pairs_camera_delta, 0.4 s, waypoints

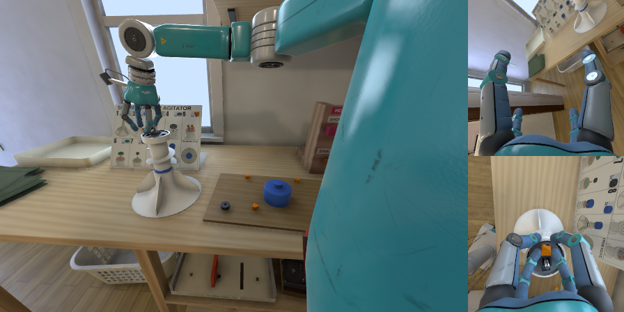R -268 -87 459, -30 80 52, 68 -21 70, 24, tips 0 -19 123, 18 0 123, 0 19 123, -19 0 123. L -396 -21 -160, -29 8 95, 96 3 29, 126, tips 0 73 123, 73 0 123, 0 -73 123, -73 0 123. Base. Head -57 26. Camera 370, 0 -90 -43

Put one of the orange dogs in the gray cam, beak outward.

R: position x=+1 y=+6 z=+1 rotation rx=-0.8 ry=-0.2 rz=-1.6 grip=-3 thumb thumb_x=+0 thumb_y=+0 thumb_z=+0 index index_x=+0 index_y=+0 index_z=+0 middle middle_x=+0 middle_y=-3 middle_z=-1 ring ring_x=+3 ring_y=+0 ring_z=-2 | base forward=+0 left=+0 turn_left=+0.0
